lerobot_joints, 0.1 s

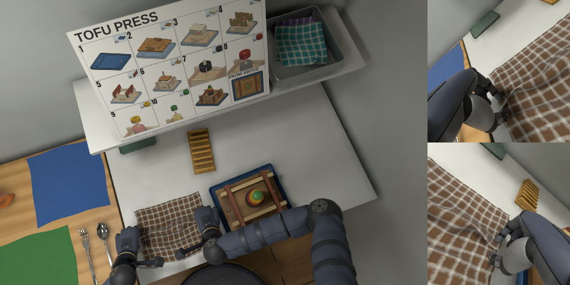R joints 52 30 -103 107 9 -79 104, 434 -80 14, 1 0 -100, 99 -12 1, 8, tips 15 30 123, 16 64 125, 7 44 69, -10 41 63, -21 38 57. L joints 25 42 -64 107 10 -57 61, 460 138 14, 0 -6 -100, -99 16 -1, 7, tips 15 -31 123, 15 -64 124, 7 -42 70, -10 -39 62, -21 -40 56. Torso joints 794. Base. Camera 350 -78 1180, 27 -12 -96, -38 -92 1
{"right_j1.pos": 52.4, "right_j2.pos": 30.2, "right_j3.pos": -102.6, "right_j4.pos": 107.5, "right_j5.pos": 9.4, "right_j6.pos": -79.2, "right_j7.pos": 104.4, "right_grip.pos": 9, "right_thumb_x.pos": 15.2, "right_thumb_y.pos": 30.5, "right_thumb_z.pos": 123.3, "right_index_x.pos": 15.8, "right_index_y.pos": 64.3, "right_index_z.pos": 124.8, "right_middle_x.pos": 6.5, "right_middle_y.pos": 43.6, "right_middle_z.pos": 68.9, "right_ring_x.pos": -10.1, "right_ring_y.pos": 40.5, "right_ring_z.pos": 63.4, "right_little_x.pos": -20.9, "right_little_y.pos": 38.5, "right_little_z.pos": 57.2, "left_j1.pos": 25.3, "left_j2.pos": 42.1, "left_j3.pos": -64.4, "left_j4.pos": 107.3, "left_j5.pos": 9.9, "left_j6.pos": -56.6, "left_j7.pos": 61.4, "left_grip.pos": 7, "left_thumb_x.pos": 15.3, "left_thumb_y.pos": -31.4, "left_thumb_z.pos": 123.1, "left_index_x.pos": 15.5, "left_index_y.pos": -64.0, "left_index_z.pos": 124.5, "left_middle_x.pos": 6.6, "left_middle_y.pos": -42.2, "left_middle_z.pos": 70.4, "left_ring_x.pos": -9.6, "left_ring_y.pos": -39.3, "left_ring_z.pos": 62.5, "left_little_x.pos": -21.4, "left_little_y.pos": -39.9, "left_little_z.pos": 55.8, "t1.pos": 794.4, "forward.pos": 0.0, "left.pos": 0.0, "turn_left.pos": 0.0}

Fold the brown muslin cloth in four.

{"right_j1.pos": 52.2, "right_j2.pos": 30.2, "right_j3.pos": -102.7, "right_j4.pos": 107.0, "right_j5.pos": 9.5, "right_j6.pos": -78.9, "right_j7.pos": 104.3, "right_grip.pos": 17, "right_thumb_x.pos": 15.2, "right_thumb_y.pos": 25.4, "right_thumb_z.pos": 125.2, "right_index_x.pos": 14.8, "right_index_y.pos": 68.3, "right_index_z.pos": 125.8, "right_middle_x.pos": 6.5, "right_middle_y.pos": 43.7, "right_middle_z.pos": 70.2, "right_ring_x.pos": -10.1, "right_ring_y.pos": 40.5, "right_ring_z.pos": 65.4, "right_little_x.pos": -20.9, "right_little_y.pos": 38.5, "right_little_z.pos": 59.1, "left_j1.pos": 25.2, "left_j2.pos": 41.9, "left_j3.pos": -64.6, "left_j4.pos": 106.7, "left_j5.pos": 10.0, "left_j6.pos": -56.5, "left_j7.pos": 61.3, "left_grip.pos": 18, "left_thumb_x.pos": 14.3, "left_thumb_y.pos": -23.4, "left_thumb_z.pos": 124.1, "left_index_x.pos": 14.5, "left_index_y.pos": -68.9, "left_index_z.pos": 125.5, "left_middle_x.pos": 6.6, "left_middle_y.pos": -43.2, "left_middle_z.pos": 74.4, "left_ring_x.pos": -9.6, "left_ring_y.pos": -40.3, "left_ring_z.pos": 66.5, "left_little_x.pos": -21.4, "left_little_y.pos": -38.9, "left_little_z.pos": 59.8, "t1.pos": 793.9, "forward.pos": 0.0, "left.pos": 0.0, "turn_left.pos": 0.0}
